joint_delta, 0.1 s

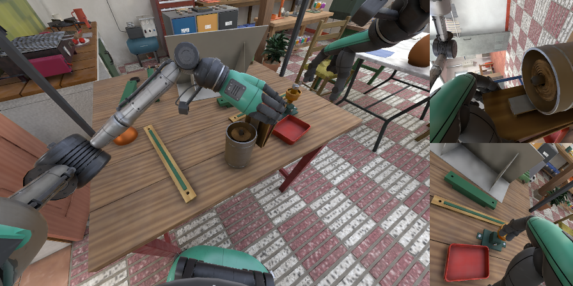R joints 109 60 -82 103 -98 71 -156, 570 -212 214, -1 -2 -100, 94 35 -1, 85, tips 15 -3 125, 24 97 126, 7 97 125, -10 41 66, -21 39 60. L joints 64 30 -45 104 99 -67 -101, 495 -59 176, 52 -61 -60, 76 65 -2, 75, tips 15 -3 124, 21 -94 125, 4 -91 125, -12 -91 121, -27 -88 110. Torso joints 203. Base. Head 9 40. Camera 159 13 426, 63 11 -77, 15 -99 -3

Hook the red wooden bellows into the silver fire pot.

R500500500500500500500501t500500500i500501500m500500500r500500500l500500500 L495501498500498501494485t500469498i499521501m500511499r500505500l500500500 B500500500 E500499
